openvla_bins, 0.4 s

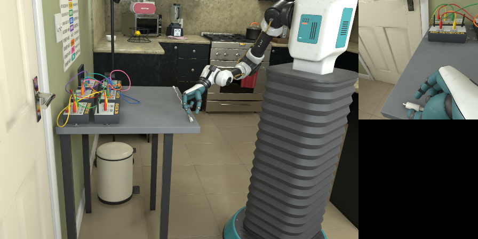R 57 -35 1417, 6 94 -35, -99 0 -16, 10, tips 15 29 125, 15 64 125, 6 43 74, -10 41 66, -21 39 60. Base. Camera 1338, 6 -94 -34

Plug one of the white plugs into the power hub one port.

123 143 129 129 128 127 27 128 128 128 128 128 128 128 128 128 128 128 128 128 128 128 128 128 128
